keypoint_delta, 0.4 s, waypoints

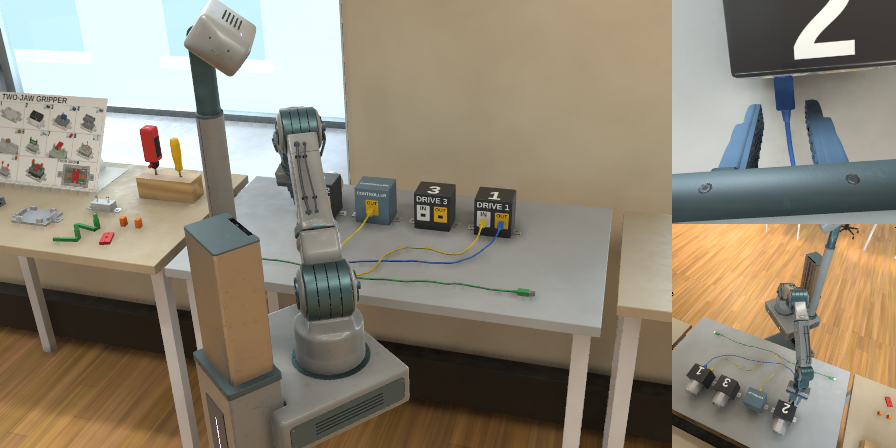R -146 999 2070, 10 95 31, 95 0 -32, 33. Base. Camera 1917, -3 46 89, 100 5 0

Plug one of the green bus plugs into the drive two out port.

R470475453473500488479500520 B500500500
